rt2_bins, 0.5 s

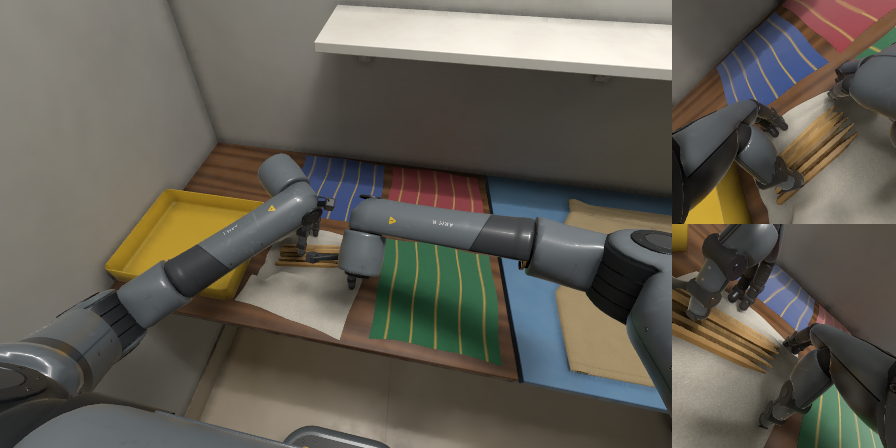R 515 46 16, 1 0 -100, 100 0 1, 96, tips 17 -13 121, 29 106 123, 6 107 125, -13 41 67. L 537 170 41, -36 -2 -93, -93 0 36, 70, tips 17 -3 123, 28 -90 125, 6 -90 125, -13 -40 67. Base. Head 11 50. Camera 124 15 627, 62 13 -77, 20 -98 0

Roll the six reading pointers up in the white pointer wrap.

0 128 128 128 128 128 128 0 128 128 128 128 128 128 128 128 128 128 128 128 129 127 126 128 130 128 69 128 128 128 128 128 128 128 128 128 128 128 128 128 128 128 128 128
